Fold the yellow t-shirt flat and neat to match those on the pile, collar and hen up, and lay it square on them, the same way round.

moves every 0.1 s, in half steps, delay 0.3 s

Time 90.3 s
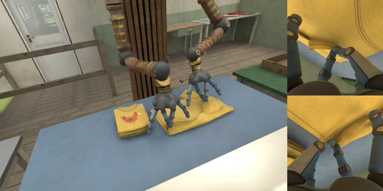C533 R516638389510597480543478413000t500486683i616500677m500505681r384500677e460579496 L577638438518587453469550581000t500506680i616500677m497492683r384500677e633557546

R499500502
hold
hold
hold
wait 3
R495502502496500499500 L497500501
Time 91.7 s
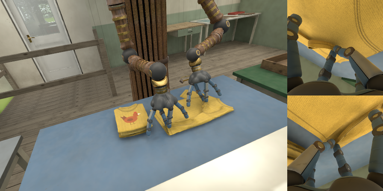C533 R515639389513596475542471414000t500486683i616500677m500505681r384500677e465579503 L577639438518587453469550581000t500506680i616500677m497492683r384500677e633557546

R493504502494500498500e520498522
hold
hold
hold
hold
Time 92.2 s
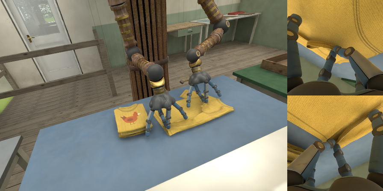C533 R514641389515594470541466415000t500486683i616500677m500505681r384500677e470578510 L578641439518587453469550581000t500506680i616500677m497492683r384500677e633557546

hold
hold
L497498501
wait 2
R497498503t500521488i502500499m500477487r497500499 L497498503t500469476i502500499m503550460r498500499
R496498505t500510492i514500492m500493495r485500493 L496498505t500490491i514500492m503525483r487500494
R496498505t500496496i517500491m500512500r481500490 L496498505t500509499i517500491m503498494r478500487
R496498505t500489499i522500486m500519500r479500487 L496498505t500516500i522500486m503485497r479500487
R496496505t500491498i519500487m501524500r485500489 Lt500516500i518500487m503482496r484500489
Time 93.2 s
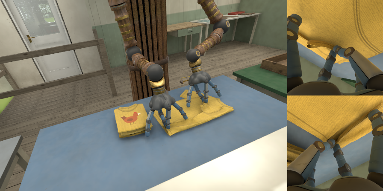C533 R514641389515594470541466415000t500486683i616500677m500505681r384500676e470578510 L577640439518587453469550581000t500506680i616500677m497492683r384500676e633557546

R496496505t500495499i513500490m501512498r488500490 L499498504i513500490m501485499r489500491
Ri507500494m500503498 L498496506t500502500m500494500
R497498503m500497499 L496496505m500500501
R497498503m500498500 L497498503r495500496
Ri503500497 Lr495500496
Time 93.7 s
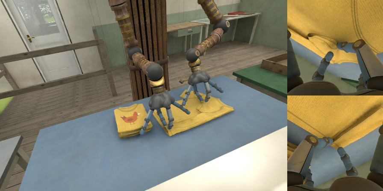C533 R513640391515594470541466415028t500477679i644500660m500525680r358500661e471578512 L577640440518586453469550581025t500523678i643500660m500478678r356500660e633557547

hold
Lr497500497
hold
R497496503500498500500 L498496499504498501500
R496490505504496501500 L496490499508496503500
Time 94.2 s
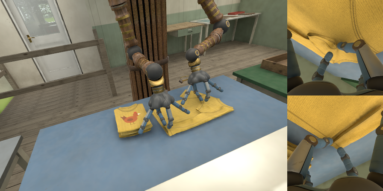C533 R513640391515594470541466415025t500478679i643500660m500522679r354500657e472578512 L577640440518586453469550581025t500522679i646500658m500478679r355500658e633557547

R498484506507494505500 L495486496509494505500
R499482504511494506500 L494482493512494507500
R499480504511492506500 L492480493514492507500
R497478503512490507500 L490478492516492508500
R498476506512490507500 L494478493517490506500
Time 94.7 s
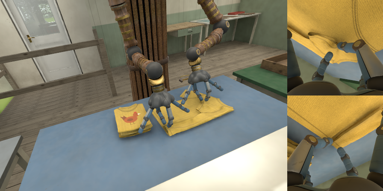C533 R513638392514595472544469416025t500478679i643500660m500522679r354500657e470578510 L576638440517589457465546582025t500522679i646500658m500478679r354500657e632558546

R497476508512492507500 L494478493517490506500
R497478508513492505500 L494480493516492508500
R498480506513492505500 L494480493514492507500
R498482506511492506500 L493482495513492505500
R496482505509492505500 L495486496511494504500
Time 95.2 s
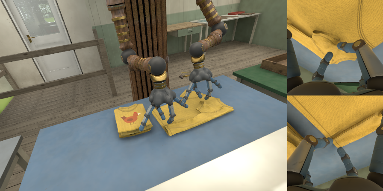C533 R513632393509598485553482417025t500478679i643500660m500522679r354500657e459579495 L575633438512596474455528585025t500522679i646500658m500478679r354500657e626562540

R499488504i502500498 L496490499507496505500i502500498
hold
hold
R499498504i504498496 Li501498499
Ri505497496e488496487 Li501497499
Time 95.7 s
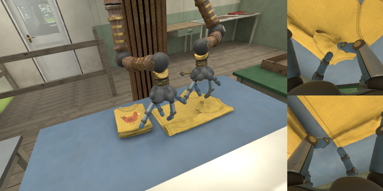C533 R512628394505600492558491419025t500478679i642502661m500522679r354500657e454578486 L573629437508598485450517585025t500522679i646502658m500478679r354500657e623563536

Ri506497495
R497500501i506497494e477496481 Li501497499
Ri505497494e471496474
Ri506497494e467494473 Li504497496
Ri507497493e467492473
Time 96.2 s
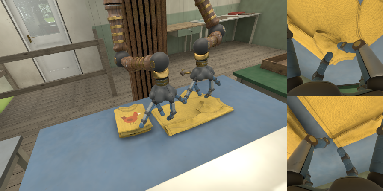C533 R512628394505600492557491419025t500478679i643501660m500522679r354500657e452578486 L573629437508598484450518585025t500522679i645501658m500478679r354500657e623563536

Ri508497492e462490469 Li504497495
Ri508497492e459490466
Ri508497491e458488463
Ri508497491e457484461 Li504497496
Ri508497490e456482458 Li504497495
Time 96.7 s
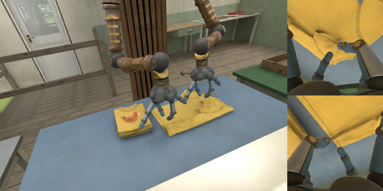C533 R512628394505600492557491419025t500478679i643501660m500522679r354500657e444576480 L573629437508598484450518585025t500522679i645500658m500478679r354500657e623563536

Ri509497490e457480456 Li504497495
Ri510497488e459478455 Li505497494
Ri511497487e460474453 Li506497493
Ri512497486e460472451 Li507498492
Ri513497484e462472452 Li508498490
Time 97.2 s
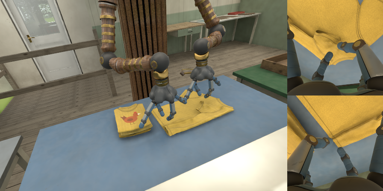C533 R512628394504600492557491418025t500478679i644500659m500522679r354500657e431571468 L573629437508598484450518585025t500522679i644500659m500478679r354500657e623563537

Ri514497483e464470453 Li509498489
Rt500501500i508498490m500499500e469468452 Lt500499500i506498492m500501500
R502492505503494499500t500502499i500499500m500496498r501500501 L500496506504500500500t500497499i502499498m500504499r501500501
R502486505504492500500t500501500i498500502m500499499r500500501e495484475 L502492518508504501500t500499500i501499499m500501500r500500501
R500482504504492500500i501500499 L503490527508506503500t500497498i500500499m500504498r501500501
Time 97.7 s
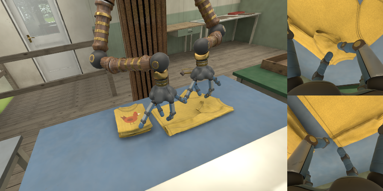C533 R512628394504600492557491418025t500478679i648500655m500522679r354500657e423566459 L573629437508598484450518585025t500522679i645500658m500478679r354500657e623563537

R497482503504494501500i501501499m500501501 L502490529508508503500t500501501i503500497m500499501r501500500
R496488505504494501500 L500492528509508503500t500501501i503500497r501500500
R497490503504494501500i501500499r499500499 L496494528509508505500i503500497r497500497
R496494505503488503500i501500499 L496496528508508503500i503500497
R494498511501482503500 L495498530504508501500r495500496
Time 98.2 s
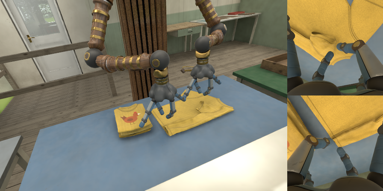C533 R512625395504600495560494421022t500479679i646500658m500521678r355500658e420561453 L574627442505599489455512588019t500519678i642500661m500481678r356500660e626561538

R492500516502476501500 L493500531504506501500i503500497r495500496
R490498520502472501500 L490500533504504501500
R490498526500472500500 L489500534502504501500r499500499
R489500530500472500500 L489500534502506501500i503500497r499500499
R487500534501472503500 L487500536502506501500
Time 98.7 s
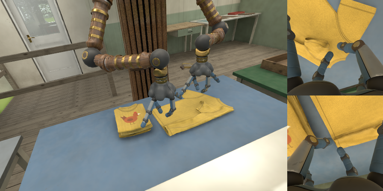C533 R510625397502600498571497430023t500479679i645500658m500521679r355500659e418559450 L573627450502600494461506592022t500521679i641500662m500479679r355500659e629560541

R487498536501472503500 L485502535504504501500i503500497
R488500538502472501500 L485502535504504501500i507500494
R485500539502472501500 L485502535504506501500
R485502541502472501500 L485502535502506501500i508500493
R485502539502472501500 L485502535502504501500i503500497
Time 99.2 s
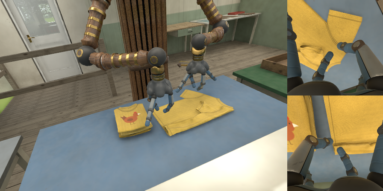C533 R507625406502600498589498454023t500479679i645500658m500521679r355500659e410555450 L569627460501600496466504594022t500521679i639500664m500479679r355500659e632558545

R485500539501472503500 L486504531502504501500
R486500538501472503500 L487504529504506501500
R487500534500472500500 L490504528504506501500
R488502532502474501500 L491504524502504501500
R487504529502478501500 L490504522502504501500
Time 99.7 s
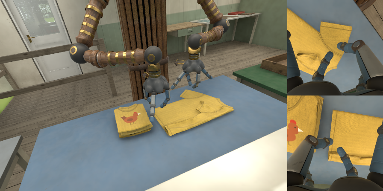C533 R503625416501600499597499477023t500479679i645500658m500521679r355500659e404552449 L565628468500600498470502595022t500521679i646500658m500479679r355500659e634556548

R488506526502484501500e491500507 L493504519502504501500
R490508522500488500500e493506514 L494508517
R491512524500490500500 L493510519500502500500
R490516522500492500500 L494512517
R490520520500492500500 L494514515500502500500
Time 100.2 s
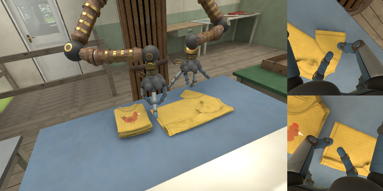C533 R500627424500600500600500501022t500479679i645500658m500521679r355500659e398548449 L562630474500600500474500597022t500521679i646500657m500479679r356500659e635555549

R491524518500492500500 L494514515
R491526518500492500500 L495514513500502500500
R490526520500492500500 L496516511
R491526518500492500500 L497518509500502500500
R494518511 L497512508
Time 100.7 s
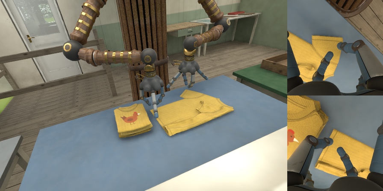C533 R498631429500600500600500508023t500479679i645500658m500521679r355500659e396547450 L561633478500600500476500597022t500521679i646500657m500479679r356500659e636555550

hold
hold
hold
hold
hold
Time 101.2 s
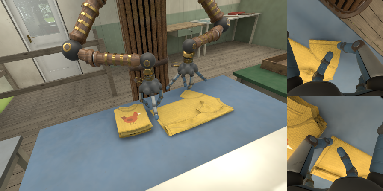C533 R496637432500600500599500514023t500479679i645500658m500521679r355500659e395547450 L560637480500600500477500597022t500521679i646500657m500479679r356500659e636555550

L501500503
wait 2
R500504504500498500500 L502502501
R500508504 L502508501
R501512503500498500500 L501512503
R501514503500496500500 L501514503
R499516502 L503516503
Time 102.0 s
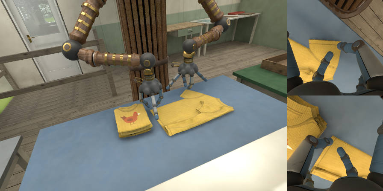C533 R496637432500600500599500514023t500479679i645500658m500521679r355500659e395547450 L560637480500600500477500597022t500521679i646500657m500479679r356500659e636555550

R499516502500498500500 L503516503
R499516502500496500500 L503514503
R499516502 L502514501
R499512502t500500501 L502512501
R499514502501498498500 L501510503
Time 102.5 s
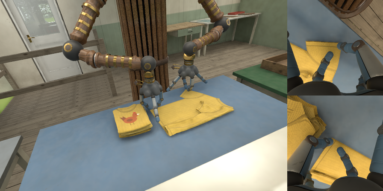C533 R496642433500600500599500516022t500479678i645500658m500521679r355500659e396547450 L561641480500600500477500597022t500521679i646500657m500479679r356500659e636555551

R499510502
hold
Rt500499500m500502501
hold
Rt500503500i501500499m500499501 Lt500497500m499502500
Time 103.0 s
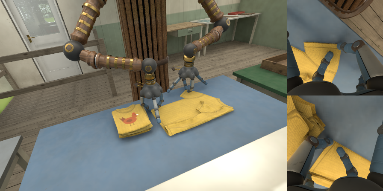C533 R497644433500600500598500519020t500480679i645500658m500519678r355500659e397548449 L562644480500600500477500597021t500520679i646500657m500480678r356500659e636555551

R499504502t500504500m500497501 L501504498t500495500m500504500
R501504503t500505500 L501504496
R504504501t500505500m500497501 L501504496t500496501m500503501
R504504501t500504500m500497501 L501504496t500496501m500503501
R505502504t500504500m500497501 L501502496t500496501m500503501
R505502504t500504500m500497501 L501504496t500496500m500504501
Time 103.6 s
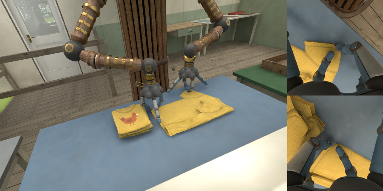C533 R497644433500600500598500519010t500485678i644500659m500515678r355500659e397548449 L562644479500600500477500597011t500515678i646500657m500484678r356500659e636555550

R505502504t500504500m500497501 L501504496t500495500m500504501
R503502503t500504500m500497501 L501504496t500496500m500504500
R503504503t500505500m500497501 Lt500495501m500504502
Rt500505498m500496498r499500499 Lt500495501m500505503
Rt500514492i499500501m500484490r502500501 Lm500507501
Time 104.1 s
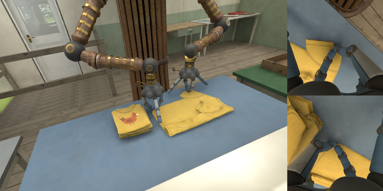C533 R498644433500600500598500519000t500490679i644500659m500509678r355500659e398548449 L562644478500600500477500597000t500507679i646500657m500491678r356500659e635555550

Rt500522486i495500504m500473481r505500505 Lt500491496i499500501m500508495r499500499
Rt500524484i491500507m500469478r508500506 Lt500482490i494500505m500521487r502500502
Ri491500507r508500506 Lt500474485i493500506m500532479r506500505
Ri492500506r508500506 Lt500473484i492500506m500535477r509500507
Ri492500505r508500505 Li492500506r509500507
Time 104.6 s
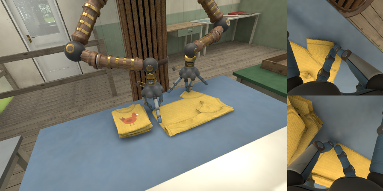C533 R498644433500600500598500519000t500491680i641500662m500509679r360500663e399548449 L562643478500600500477500597000t500507682i645500658m500493682r356500659e635555550

Rt500523485i492500505r507500505 Li492500506r506500505
Ri493500504r505500503 Li492500505r503500502
R501504503i492500504r505500503 L501506503i492500505
R502494501500498500500i493500504r501500500 L502488501502498501500i492500505r502500501
R503484499500496500500i494500503r502500501e500498500 L503466497504496501500i492500505m500534476r503500502e496502500
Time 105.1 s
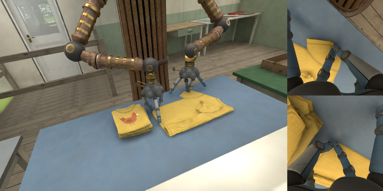C533 R498644433500600500598500519000t500491680i628500671m500509679r371500671e399549449 L562643478500600499477501597000t500507682i634500667m500494682r369500670e635555550

R503478497498496499500i494500503r503500501 L505452491506496502500i491500505r503500502e494504498
R501476496i496500502r504500502 L504450489506496500500i493500504r504500502e495504492
R502476494500496500500i497500501r504500502 L506454485504496500500i495500502r502500501
R503478492i498500501r504500502 L507456481504496501500i496500502r501500501
R502480490500496500500 L510460478504496501500r503500501
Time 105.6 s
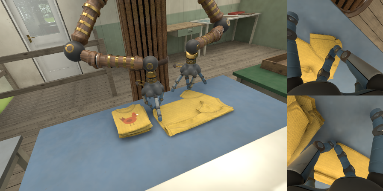C533 R499640432500600500598500521000t500491680i618500676m500509679r378500674e398548448 L563634476499600503474497597000t500506682i620500675m500494682r374500673e635556549

R502480488500496500500r503500501 L510462478504496500500t500499497i511500494m500501497r494500496
R502482488500496500500r502500501 L509462476504496500500t500500497i519500489m500500497r488500491
R502482488r502500501 L510464472504494501500t500500497i522500486m500500497r484500489
R503484486500496500500r502500501 L510468472504494501500i517500488r487500490
R503486486500496500500 L513470471504496501500t500497498m500503498r492500493e502496465
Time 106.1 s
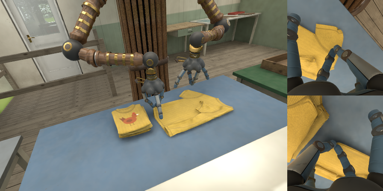C533 R500635429500600500597500525000t500491680i616500677m500509679r382500676e398546446 L566624470498600507471493595000t500508682i622500674m500493681r373500672e634556546

R504486484500496500500r501500500 L516472468504496501500t500496497i503500498m500505497r497500498e520482452
R504486482 L517474466504496501500t500496497i497500502m500506497r502500502e526472446
R504488482500496500500 L515476465504496501500i494500504r506500505e529468445
R503488482 L516476463504496501500t500496498i495500504r504500503e530464443
R503490480498496499500 L516480461504494501500i495500504m500505497r504500503e530460443
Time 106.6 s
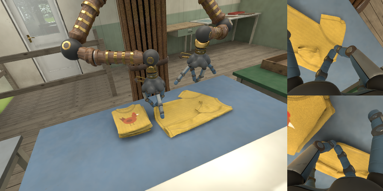C533 R501631425500600500596500528000t500491680i616500677m500509679r384500677e399544442 L569615462496599511466489593000t500508679i642500661m500492679r357500660e634556538

R505492481 L517484459504494501500i495500503r504500503e530456443
R507494481500496500500 L518488458503496503500i496500503r504500503e526458446
R508494484 L516490461503496503500i498500501r503500502e513472458
R506496489 L511492476i499500501r502500501
R501498498 Lr502500501
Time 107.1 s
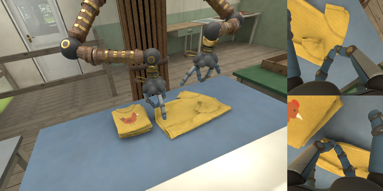C533 R502628419500600500595500531000t500491680i616500677m500509679r384500677e400542439 L574610450494599515462484591000t500508679i633500667m500492679r364500666e642545522

Lt500497497m500504497r502500501
hold
Lt500497498
hold
hold
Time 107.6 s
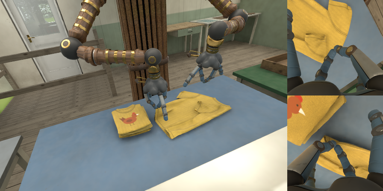C533 R503628417500600500595500532000t500491680i616500677m500509679r384500677e402542438 L575609446493598516461483591000t500508679i632500668m500492678r369500669e644542517

Lt500497498
L499500504
L490504515498510499500t500502499i502500498m500499499r497500498
L477508528494522500500t500511500i508500494m500489500r491500494
L471510532492530499500t500520501i513500490m500481501r487500491
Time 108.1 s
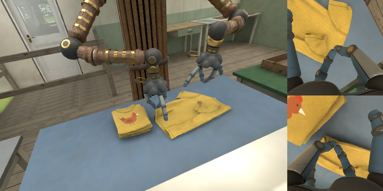C533 R503628417500600500595500532000t500491680i616500677m500509679r384500677e402542438 L575609446493598516461483591000t500508679i632500669m500492678r369500669e644542517

L473510533494530500500t500517501m500481502r488500491
L471512532494530500500t500509500i507500494m500488501
L472514530493530502500
L474514529493530502500m500499500
L476514530494530500500t500499500
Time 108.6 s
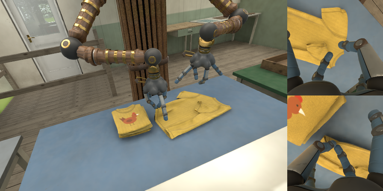C533 R503628417500600500595500532000t500491680i616500677m500509679r384500677e402542438 L568612453497599511486489598034t500528679i644500659m500474679r355500659e645541518

L477516528492530499500m500501500
L476516525494530500500
L478516524494530500500
L479518522493530502500t500499500m500501500e507486486
L482518521493528502500
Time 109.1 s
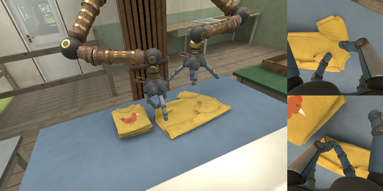C533 R503628417500600500595500532000t500491680i616500677m500509679r384500677e402542438 L562616460499600505512495599034t500527679i646500658m500473679r354500658e647539517

L482518521496526500500
L482520519498522499500
L483520517500518500500
L486522516500516500500
L486524516500516500500
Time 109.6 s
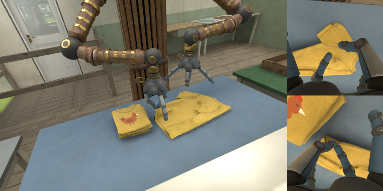C533 R503628417500600500595500532000t500491680i616500677m500509679r384500677e402542438 L556622465500600500540500592032t500526679i646500657m500474679r354500658e647536513

L484524515499516502500
L486524514499516502500
L487526512500516500500
L487528512500516500500
L487528512500516500500
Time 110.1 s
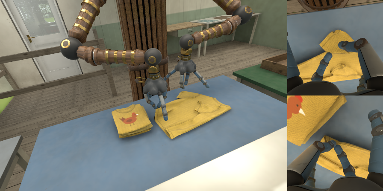C533 R503628417500600500595500532000t500491680i616500677m500509679r384500677e402542438 L552629469500600500554500584032t500526679i646500657m500474679r354500658e646537510

L490528509500516500500
L493518506500512500500
hold
hold
L501504503
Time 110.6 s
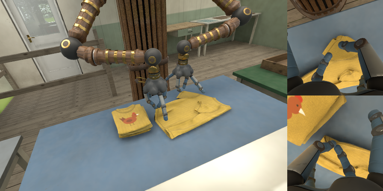C533 R503628417500600500595500532000t500491680i616500677m500509679r384500677e402542438 L550636471500600500565500576032t500526679i646500657m500474679r354500658e643538506

L501510503
L500514504500502500500
L500514504
L499516504497502501500
L499516504
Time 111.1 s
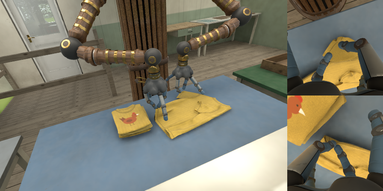C533 R503628417500600500595500532000t500491680i616500677m500509679r384500677e402542438 L550638471500600500566500575032t500526679i646500657m500474679r354500658e643538506

L500516504500502500500
L503516503
L501514503500502500500
L499510504
L499504504500502500500
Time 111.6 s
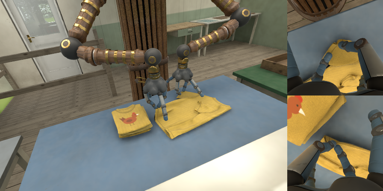C533 R503628417500600500595500532000t500491680i616500677m500509679r384500677e402542438 L550643472500600500567500574032t500526679i646500657m500474679r354500658e642539507

L501504503
Lt500501501
hold
Lt500499501m500501501
Lt500496501m500504501
hold
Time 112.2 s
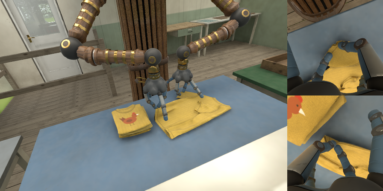C533 R503628417500600500595500532000t500491680i616500677m500509679r384500677e402542438 L549644472500600500568500573030t500525678i646500657m500475678r354500658e642539506

Lt500496500m500504500
Lt500496500m500504500
Lt500496500m500504500
Lt500497501m500504501
Lt500497501m500503501
Lt500497501m500503501
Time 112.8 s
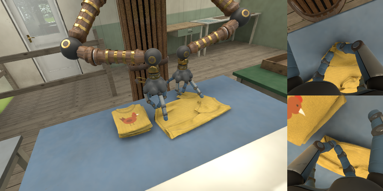C533 R503628417500600500595500532000t500491680i616500677m500509679r384500677e402542438 L549644472500600500568500573017t500518678i646500657m500481678r354500658e642539506

Lt500496501m500504501
Lt500496500m500504500
Lt500496500m500505500
Lt500495500m500505500
Lt500493496i498500502m500511494r502500501
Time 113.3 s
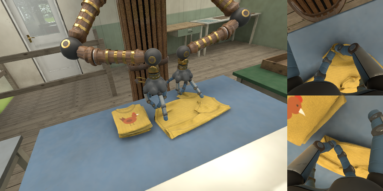C533 R503628417500600500595499532000t500491680i616500677m500509679r384500677e402542438 L549644472500600500568500573004t500511679i646500657m500488679r354500658e642539506

Lt500484490i495500505m500523485r505500505
Lt500477485i492500506m500532477r508500506
Li492500506r508500506
Li492500506r508500506
Li492500505r508500506
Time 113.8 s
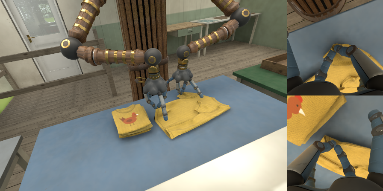C533 R503628417500600500595500532000t500491680i616500677m500509679r384500677e402542438 L549644472500600500568500573000t500509679i644500659m500490679r356500659e642539506

Li492500505r508500505
Li492500505r508500505
Li492500505r508500505
Li492500505r508500505
Li491500504r509500505
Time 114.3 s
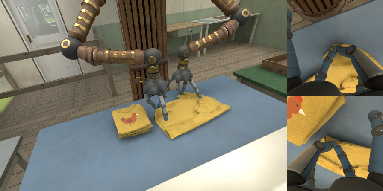C533 R503628417500600500595500532000t500491680i616500677m500509679r384500677e402542438 L549644472500600500568500573000t500508679i630500669m500490679r370500669e642539506

Li492500504
Li494500503r505500502
Lr504500501
Lr503500501
hold
